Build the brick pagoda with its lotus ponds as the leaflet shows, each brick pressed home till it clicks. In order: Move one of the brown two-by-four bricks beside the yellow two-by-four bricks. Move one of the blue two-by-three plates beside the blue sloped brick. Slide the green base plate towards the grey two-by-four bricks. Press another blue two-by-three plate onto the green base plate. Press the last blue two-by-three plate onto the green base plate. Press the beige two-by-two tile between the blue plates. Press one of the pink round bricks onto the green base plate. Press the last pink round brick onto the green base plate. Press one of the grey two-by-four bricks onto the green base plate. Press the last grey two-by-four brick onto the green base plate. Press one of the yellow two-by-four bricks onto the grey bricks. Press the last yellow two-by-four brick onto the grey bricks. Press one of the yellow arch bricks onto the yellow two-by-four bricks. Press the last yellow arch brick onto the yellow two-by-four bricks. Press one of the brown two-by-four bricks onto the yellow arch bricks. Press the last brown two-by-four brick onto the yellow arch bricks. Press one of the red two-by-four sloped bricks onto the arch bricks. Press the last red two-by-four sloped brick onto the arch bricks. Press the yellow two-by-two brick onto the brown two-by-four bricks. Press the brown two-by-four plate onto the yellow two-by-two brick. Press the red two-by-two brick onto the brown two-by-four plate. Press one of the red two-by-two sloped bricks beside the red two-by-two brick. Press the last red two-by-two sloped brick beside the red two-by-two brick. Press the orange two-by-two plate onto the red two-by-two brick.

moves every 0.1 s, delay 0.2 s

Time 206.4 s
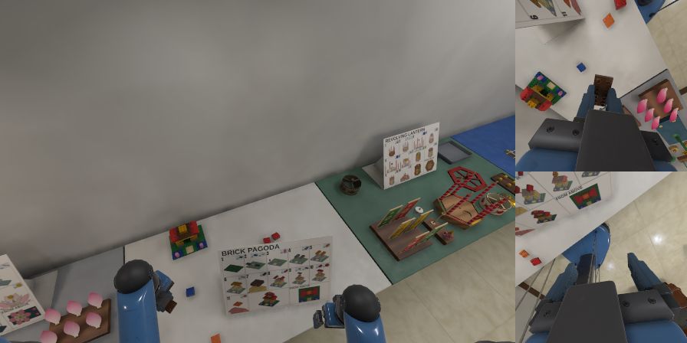C547 R557695283500600500600500497094e555645203 L432693296500600500452500412024e456652222

B515471437
B513474445
B510479456
B507486469
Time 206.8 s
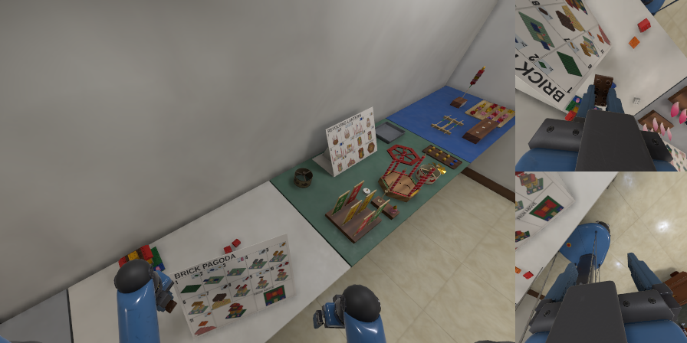C547 R557695283500600500600500497094e553645203 L431692296500600500452500412024e454652222

B504493483
hold
hold
hold
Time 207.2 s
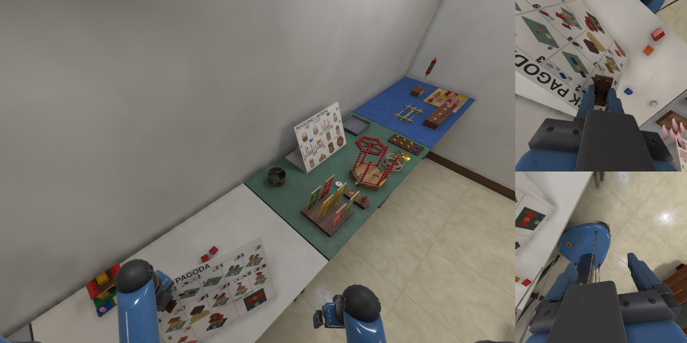C547 R556695282500600500600500497094e552645202 L431692296499600500452499412024e453652221

hold
hold
hold
hold
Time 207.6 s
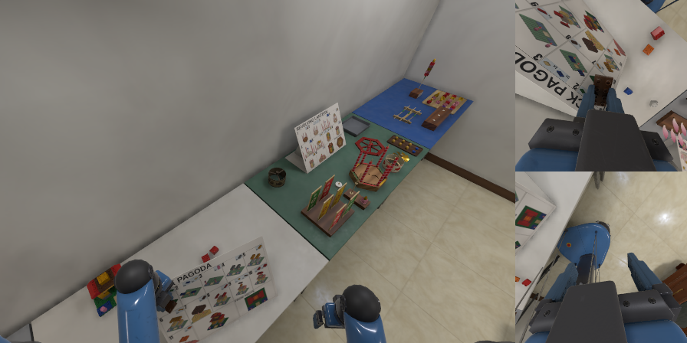C547 R558694283500600500600500497094e555645204 L432693297500600500452500412024e456652223

hold
hold
L507500504500502500500
L518500510500505500500
